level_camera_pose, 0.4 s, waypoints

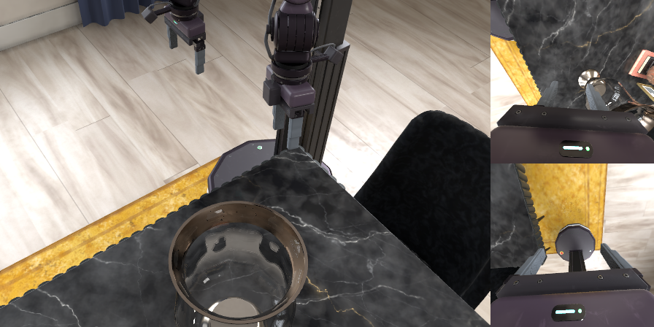R -110 820 1052, 0 100 0, -60 0 80, 110. L 109 707 686, 3 98 -17, 35 -17 -92, 56. Camera 1108, 3 76 65, 100 -5 0
R473705513500600500440500580110 L527677422503598483535483408056

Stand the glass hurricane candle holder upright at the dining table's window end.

L512672392497591459497459409051
